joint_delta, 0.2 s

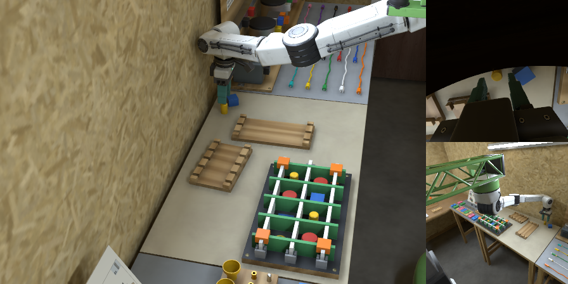R joints -22 70 87 49 -71 -76 -29, 948 -79 66, 5 0 -100, 2 -100 0, 42. Torso joints 553. Base. Camera 474 1520 1081, 25 -77 -59, -96 -28 -4

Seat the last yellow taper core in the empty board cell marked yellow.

R501497500497502504502500 B500500500
